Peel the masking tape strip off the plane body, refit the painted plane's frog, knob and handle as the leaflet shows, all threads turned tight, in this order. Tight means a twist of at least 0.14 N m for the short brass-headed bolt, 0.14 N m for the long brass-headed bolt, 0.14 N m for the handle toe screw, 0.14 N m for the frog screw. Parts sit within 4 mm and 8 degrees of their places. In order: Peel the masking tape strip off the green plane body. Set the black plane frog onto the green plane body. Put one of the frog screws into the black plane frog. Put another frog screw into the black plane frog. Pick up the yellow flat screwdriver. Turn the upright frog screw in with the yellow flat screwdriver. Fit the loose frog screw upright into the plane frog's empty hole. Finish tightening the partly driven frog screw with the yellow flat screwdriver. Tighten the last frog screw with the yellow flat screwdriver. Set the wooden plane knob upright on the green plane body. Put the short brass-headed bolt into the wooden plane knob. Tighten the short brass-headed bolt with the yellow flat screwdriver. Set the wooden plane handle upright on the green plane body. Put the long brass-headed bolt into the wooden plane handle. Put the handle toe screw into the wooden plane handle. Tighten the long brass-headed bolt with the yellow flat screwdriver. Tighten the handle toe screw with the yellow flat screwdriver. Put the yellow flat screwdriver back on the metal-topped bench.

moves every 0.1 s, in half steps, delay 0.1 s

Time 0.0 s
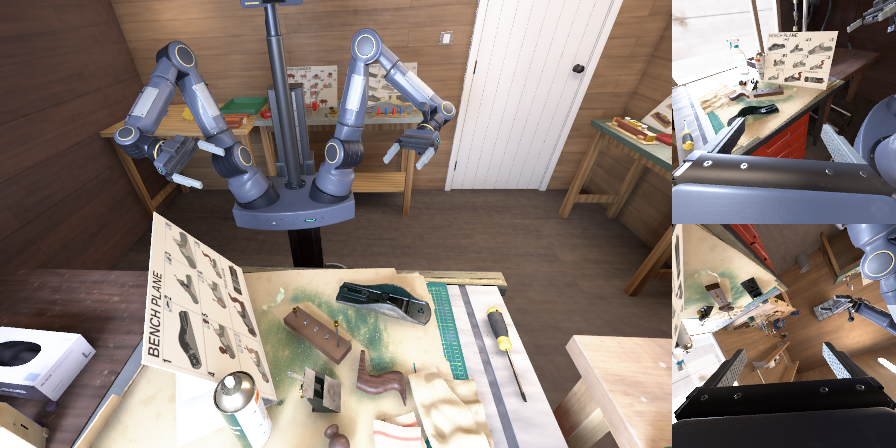C536 R412589439594527477532465588110e373535519 L542604463437539433432515572110e522534526

hold
R500494500 L500494500
R500480500e500482500 L500480500e500482500
R499462502e500464500 L499462502e498464501
R499448502e501452502 L499448502e497452503
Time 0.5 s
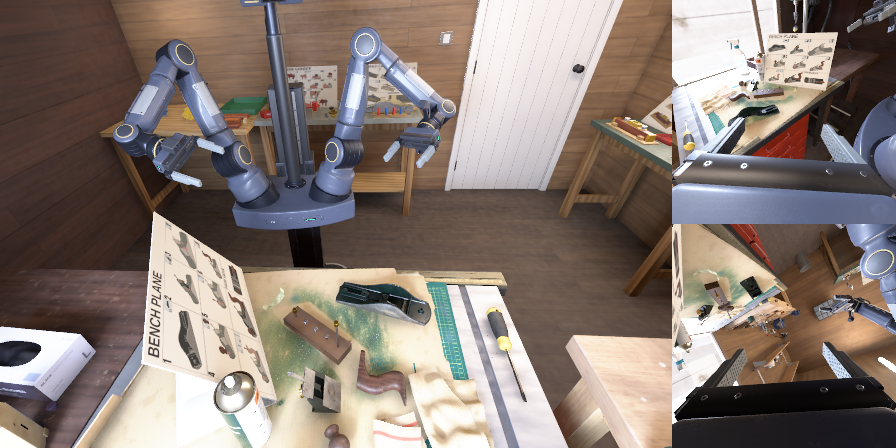C536 R412587439594527477532465588110e373534519 L542601463437539433432515572110e521533526

R499446502e502456506 L498446501e495454506
R500450500e501458504 L500450500e497458505
R500456500e500458500 L501456502e500458500
R500468500e498456494 L501468502e506458492
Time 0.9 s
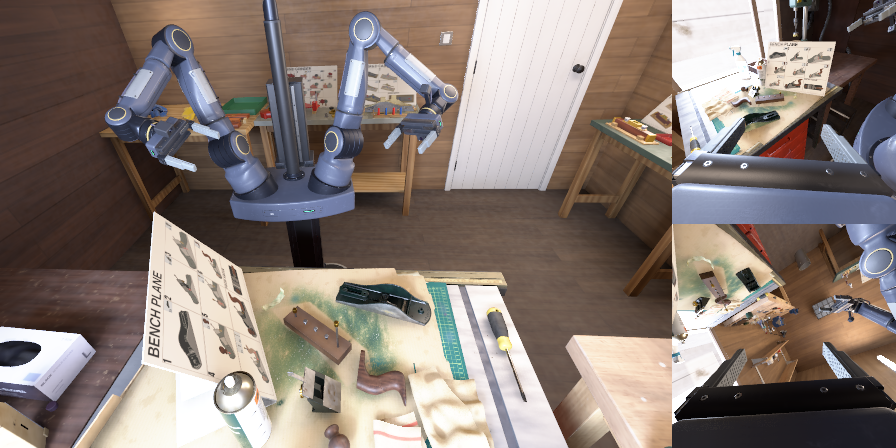C536 R412576439593527477532465588110e374525520 L542590463437539433432515572110e521523527

R501484502e498468492 L500484500e507470489
hold
L498500501
hold
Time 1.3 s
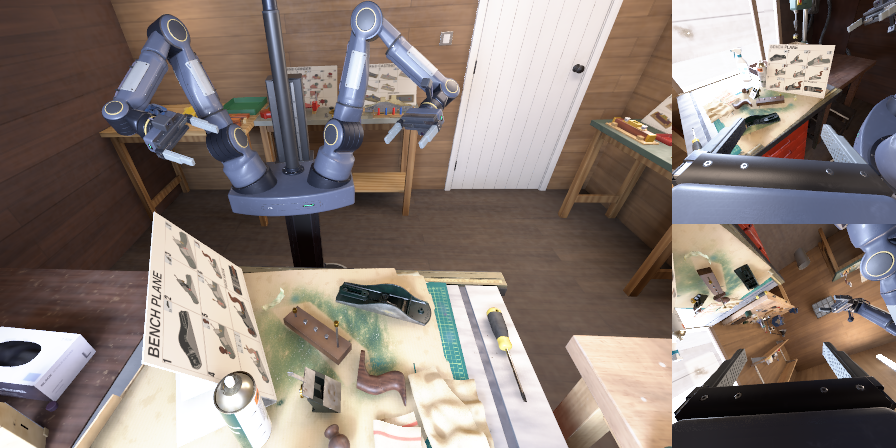C536 R412573439594527477532465588110e373519519 L542587463437539433432515572110e522517526

hold
hold
B501506497
B502517493
